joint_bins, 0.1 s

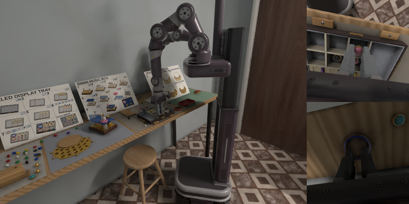R joints 29 68 19 72 0 20 9, 446 -401 40, 1 0 -100, 62 79 0, 18. L joints -3 25 79 76 -8 0 -27, 306 175 47, 0 0 -100, 62 79 0, 16. Torso joints 898. Base. Camera 97 1113 497, 24 -90 -36, -97 -22 -7

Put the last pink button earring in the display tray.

128 128 128 128 128 128 128 48 129 131 128 125 128 128 128 25 128 128 128 128
